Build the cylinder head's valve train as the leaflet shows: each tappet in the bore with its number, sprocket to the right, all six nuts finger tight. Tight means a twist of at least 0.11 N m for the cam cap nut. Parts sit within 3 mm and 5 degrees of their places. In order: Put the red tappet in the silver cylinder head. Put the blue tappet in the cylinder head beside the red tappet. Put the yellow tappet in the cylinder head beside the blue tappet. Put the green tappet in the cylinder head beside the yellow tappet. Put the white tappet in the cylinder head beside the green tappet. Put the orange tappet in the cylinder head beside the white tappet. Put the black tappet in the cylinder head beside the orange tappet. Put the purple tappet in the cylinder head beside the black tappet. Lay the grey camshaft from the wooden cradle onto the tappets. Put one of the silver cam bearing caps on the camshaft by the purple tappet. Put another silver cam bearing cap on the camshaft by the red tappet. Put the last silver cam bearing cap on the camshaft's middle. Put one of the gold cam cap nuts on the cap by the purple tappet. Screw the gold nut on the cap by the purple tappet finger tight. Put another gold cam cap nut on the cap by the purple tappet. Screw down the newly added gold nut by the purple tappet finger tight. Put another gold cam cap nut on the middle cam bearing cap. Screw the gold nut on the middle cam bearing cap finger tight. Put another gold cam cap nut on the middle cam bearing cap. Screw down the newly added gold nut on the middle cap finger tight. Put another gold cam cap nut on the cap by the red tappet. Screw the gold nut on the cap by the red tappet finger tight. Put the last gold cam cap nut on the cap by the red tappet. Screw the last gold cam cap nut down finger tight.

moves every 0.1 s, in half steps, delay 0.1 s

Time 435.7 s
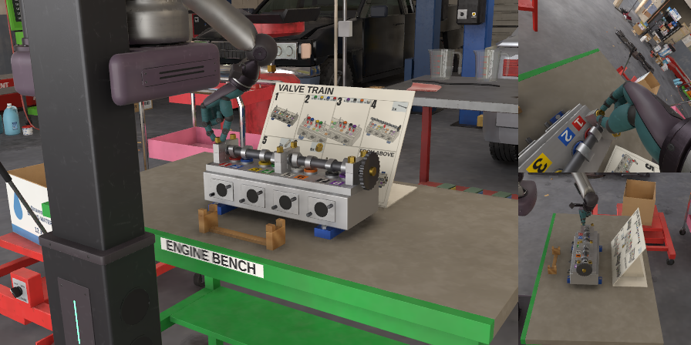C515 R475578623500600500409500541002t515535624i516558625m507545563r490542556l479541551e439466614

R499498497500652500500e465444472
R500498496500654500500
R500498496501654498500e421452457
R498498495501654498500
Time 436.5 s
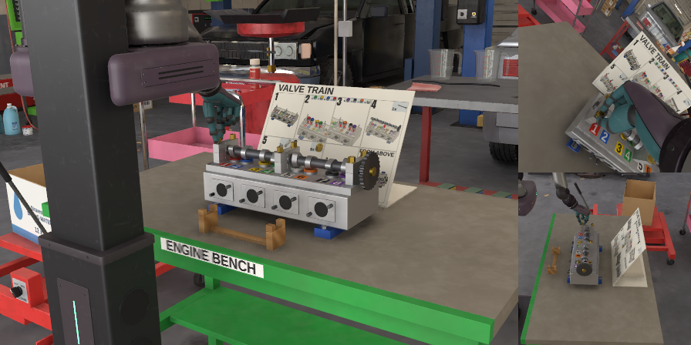C515 R476578623500600500553500585003t515533625i517557624m507545563r490542556l478542551e419451601

R497500496500632500500
R496500498500634500500e375590441
R495500497500640500500
R496500498500646500500t505517494
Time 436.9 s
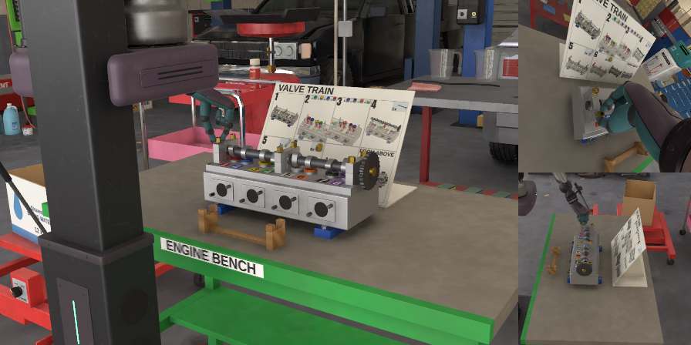C515 R476578622500600501597500525003t514533625i516557624m507545563r490543556l478542551e399458591

R498500499498650499500
R498498499497652501500
R501498498497652501500
R501498498497648501500
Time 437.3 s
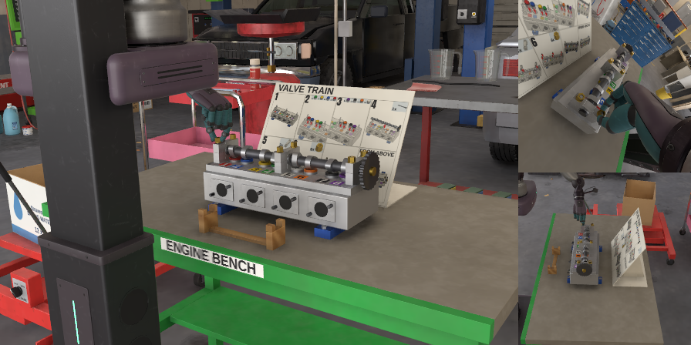C515 R475578623501600501583500444001t514536624i516559625m507545563r490543556l478542551e395472593

R502498496497638501500i501488496e597524575
R502498496498616504500
R500498496498592504500
R500498496498558504500
